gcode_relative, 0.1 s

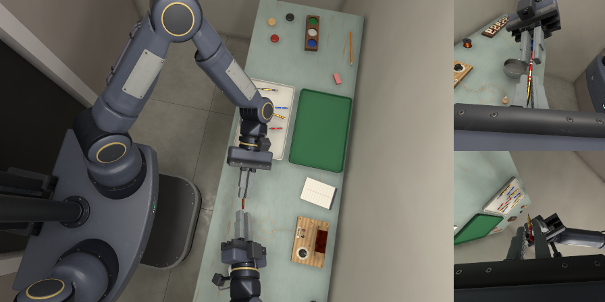R 436 87 188, -20 92 -35, -78 7 62, 13. L 428 147 181, 7 -95 -32, -97 -13 20, 6. Camera 395 73 982, -5 22 -98, 98 21 0

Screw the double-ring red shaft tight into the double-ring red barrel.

T1 G91 G1 X0.3 Y-0.6 Z0.4 A1.9 B-11.0 C3.9 S13.0
T2 G91 G1 X0.3 Y-0.5 Z-0.4 A-0.3 B1.5 C-0.7 S0.0
